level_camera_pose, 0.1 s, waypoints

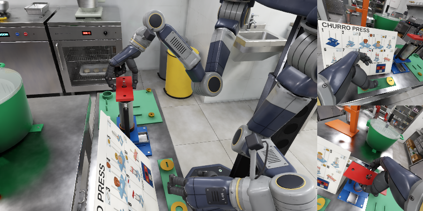R -108 363 609, 5 97 -24, -98 1 -17, 50, tips 16 11 124, 24 77 125, 6 76 125, -10 43 56, -22 41 51. L 90 452 315, -20 67 72, 96 0 27, 59, tips 15 -9 124, 23 -84 125, 6 -84 125, -10 -41 66, -21 -39 60. Base. Camera 643, 2 59 81, 100 -4 0
R473591402505597476402501483050t500500500i500500500m500500500r500500500l500500500 L523613329480567572596500527059t500500500i500500500m500500500r500500500l500500500 B500500500

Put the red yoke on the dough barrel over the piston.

R473593402505597476402500482037t503531494i499485497m499485496l501499501 Lt500501500i501501500
